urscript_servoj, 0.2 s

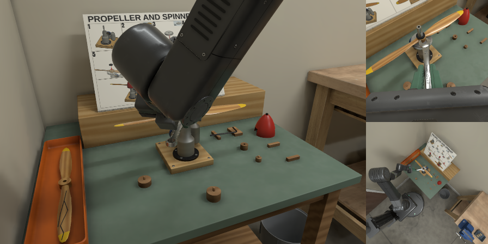R joints -52 41 108 -66 51 -42, 483 245 169, 59 -39 -70, -55 -83 0, 13. Torso joints 494. Base. Camera 17 411 396, 85 -32 -42, -35 -94 -1
servoj([-0.9107, 0.7213, 1.8788, -1.1501, 0.8894, -0.7268])
rq_move(226)
set_torso([0.494])
set_base([0.000, 0.000, 0.0000])

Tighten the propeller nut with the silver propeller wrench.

servoj([-0.8843, 0.7282, 1.8708, -1.1759, 0.8731, -0.7276])
rq_move(255)
set_base([0.000, 0.000, 0.0001])
